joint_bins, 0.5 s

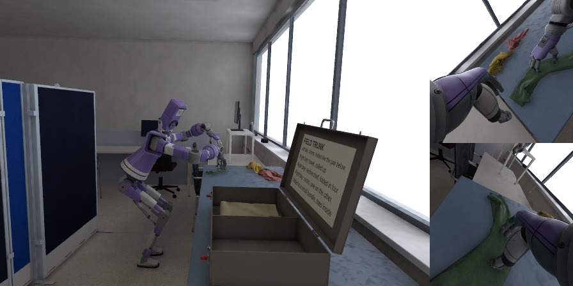R joints 110 23 -74 83 81 -61 -10, 590 36 17, 1 0 -100, 41 91 1, 61, tips 15 8 124, 21 85 125, 4 85 125, -12 85 122. L joints 118 68 -59 109 83 -79 20, 540 270 173, 0 0 -100, -94 34 0, 49, tips 15 -15 125, 21 -79 126, 4 -79 125, -13 -80 122. Torso joints 284. Base. Camera 487 -2355 543, 2 99 -12, 100 -2 3

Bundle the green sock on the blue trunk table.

127 128 128 128 127 129 128 129 129 137 127 128 122 128 129 125 127 128 124 128 128 128 128 128 128 128 128 131 128 128 128 128 128 128 128 128 128 128 128 128 128 128 128 128
